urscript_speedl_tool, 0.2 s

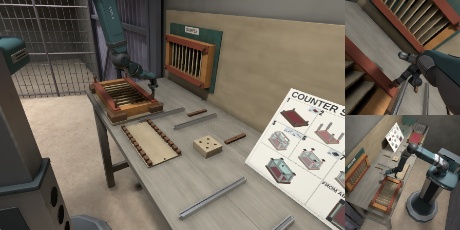R -96 386 906, 13 99 10, 77 -17 62, 0, tips 51 87 90, 15 62 128, 6 44 74. Base. Camera 482, 2 49 87, 100 -3 0

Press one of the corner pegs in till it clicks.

speedl(in_tool([0.000, 0.000, 0.004, 0.00, 0.02, -0.01]), a=5)
rq_move(255)
set_thumb([-0.004, -0.005, 0.000])
set_index([-0.001, -0.016, -0.008])
set_middle([0.000, 0.000, 0.000])
set_base([0.000, 0.000, 0.00])
